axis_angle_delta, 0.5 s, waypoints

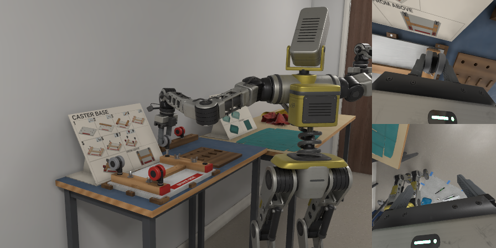R 291 -408 319, 0 0 -100, 0 -100 0, 110. L 138 594 119, 8 10 -99, 76 -66 0, 41. Base. Camera -1447 665 506, 98 -10 -19, -11 -99 0

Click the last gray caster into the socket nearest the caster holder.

right position: 0.0 0.0 0.0
left position: 0.0 0.0 -2.5; rotation: 0.41 -0.78 -0.48 0.1; gripper: 3.1
base: 0.0 0.0 0.0
